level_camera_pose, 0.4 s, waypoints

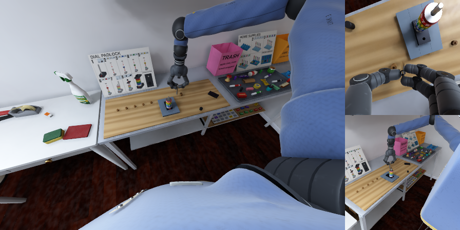R 35 538 663, -3 100 -1, -100 -3 9, 2, tips 0 -14 159, 15 13 161, -15 7 158. Base. Camera 637, 0 79 61, 100 0 0
R509635416497600499400497509002t500500500i500500500m500500500 B500500500

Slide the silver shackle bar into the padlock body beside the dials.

R493633404497600499400497509000t500503497i500495498
